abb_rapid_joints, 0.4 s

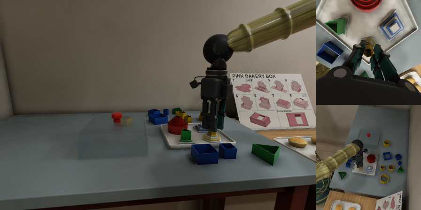R joints 138 50 39 120 -69 -68 40, 625 -276 61, -1 -1 -100, 21 -98 1, 24. Torso joints 523. Camera 234 107 233, 88 -42 -21, -42 -91 1
MoveAbsJ [138.2,50.2,38.6,120.1,-69.1,-68.4,39.9], vmax, fine, tool0;
g_MoveTo 24.0;
Set_torso [522.6];

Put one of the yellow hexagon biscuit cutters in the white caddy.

MoveAbsJ [138.2,50.3,38.5,120.0,-69.1,-68.4,39.7], vmax, fine, tool0;
g_MoveTo 39.0;
